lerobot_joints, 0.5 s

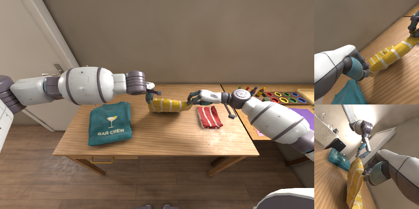R joints 30 60 -37 103 140 -43 -96, 589 -206 1020, 33 61 -72, 7 75 66, 0, tips 19 50 153, 31 63 155, 5 60 155. L joints 83 43 -91 123 39 -75 76, 590 47 1032, 1 0 -100, -98 18 -1, 0, tips 18 -51 153, 31 -61 154, 5 -61 154. Torso joints 569. Base. Head 0 49. Camera 105 0 1546, 66 0 -75, 0 -100 0
{"right_j1.pos": 29.6, "right_j2.pos": 60.4, "right_j3.pos": -37.0, "right_j4.pos": 102.7, "right_j5.pos": 139.9, "right_j6.pos": -43.3, "right_j7.pos": -96.3, "right_grip.pos": 0, "right_thumb_x.pos": 18.6, "right_thumb_y.pos": 50.0, "right_thumb_z.pos": 152.7, "right_index_x.pos": 31.2, "right_index_y.pos": 62.7, "right_index_z.pos": 155.0, "right_middle_x.pos": 4.7, "right_middle_y.pos": 59.7, "right_middle_z.pos": 154.7, "left_j1.pos": 82.8, "left_j2.pos": 43.5, "left_j3.pos": -91.3, "left_j4.pos": 122.6, "left_j5.pos": 39.2, "left_j6.pos": -74.7, "left_j7.pos": 75.6, "left_grip.pos": 0, "left_thumb_x.pos": 18.2, "left_thumb_y.pos": -50.6, "left_thumb_z.pos": 152.8, "left_index_x.pos": 30.6, "left_index_y.pos": -61.1, "left_index_z.pos": 154.4, "left_middle_x.pos": 5.0, "left_middle_y.pos": -61.5, "left_middle_z.pos": 154.5, "t1.pos": 568.6, "forward.pos": 0.0, "left.pos": 0.0, "turn_left.pos": 0.0, "pan.pos": 0.1, "tilt.pos": 48.6}

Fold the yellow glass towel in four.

{"right_j1.pos": 23.9, "right_j2.pos": 63.4, "right_j3.pos": -36.4, "right_j4.pos": 106.4, "right_j5.pos": 142.0, "right_j6.pos": -43.1, "right_j7.pos": -99.2, "right_grip.pos": 0, "right_thumb_x.pos": 24.7, "right_thumb_y.pos": 79.6, "right_thumb_z.pos": 139.9, "right_index_x.pos": 28.2, "right_index_y.pos": 40.8, "right_index_z.pos": 145.5, "right_middle_x.pos": 6.7, "right_middle_y.pos": 51.0, "right_middle_z.pos": 149.3, "left_j1.pos": 80.6, "left_j2.pos": 44.0, "left_j3.pos": -92.1, "left_j4.pos": 126.1, "left_j5.pos": 40.3, "left_j6.pos": -77.5, "left_j7.pos": 77.3, "left_grip.pos": 0, "left_thumb_x.pos": 25.4, "left_thumb_y.pos": -80.7, "left_thumb_z.pos": 139.1, "left_index_x.pos": 28.2, "left_index_y.pos": -40.3, "left_index_z.pos": 144.4, "left_middle_x.pos": 6.8, "left_middle_y.pos": -50.2, "left_middle_z.pos": 148.5, "t1.pos": 568.2, "forward.pos": 0.0, "left.pos": 0.0, "turn_left.pos": 0.0, "pan.pos": 0.1, "tilt.pos": 48.6}
